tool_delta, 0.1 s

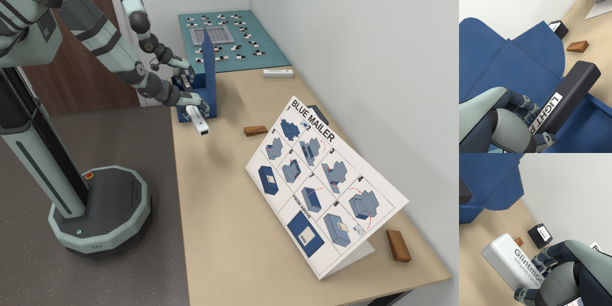R -106 560 723, 17 98 7, 89 -18 42, 31, tips 12 17 104, 18 61 105, 4 61 105, -10 61 102. L -171 590 984, 10 99 2, -97 10 -23, 24, tips 13 -19 104, 17 -56 106, 3 -55 105, -11 -54 101. Base. Camera 1511, 1 71 70, 100 -1 0

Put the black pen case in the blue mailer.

R534504474499499506485t502537485i500478493m499489496r500494498 L471468512500500504485t505462483i499522492m501509497r500503499 B500500500
